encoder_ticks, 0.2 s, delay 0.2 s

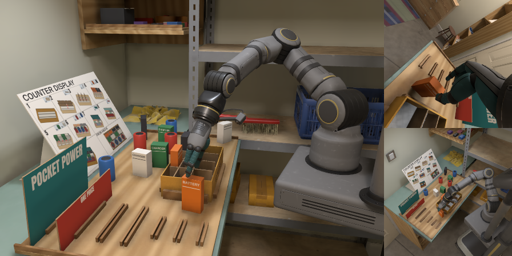R joints 33 54 89 120 -59 34 -19, 343 315 122, 21 2 -98, -12 99 0, 25, tips 13 13 105, 13 65 106, 5 36 62. Torso joints 512. Base. Camera 5 933 461, 46 -83 -32, -87 -48 1
2425,2668,3064,3413,1377,2437,1835,25,13,13,105,13,65,106,5,36,62,512,0,0,2048

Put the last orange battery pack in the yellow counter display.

2422,2665,3058,3417,1369,2426,1843,23,13,14,104,13,64,106,5,37,62,513,0,0,2048
